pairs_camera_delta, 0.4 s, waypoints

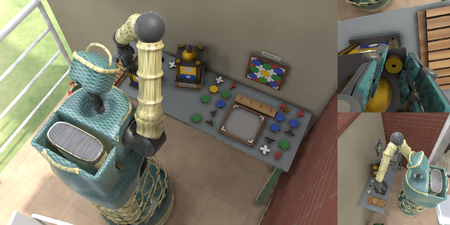R -227 -262 1885, 6 49 87, -55 -71 44, 28. Base. Camera 1678, -6 -49 -87

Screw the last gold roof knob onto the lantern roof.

position x=+19 y=-26 z=-58 rotation rx=+0.1 ry=-0.2 rz=-0.4 grip=+6 | base forward=+0 left=+0 turn_left=+0.0
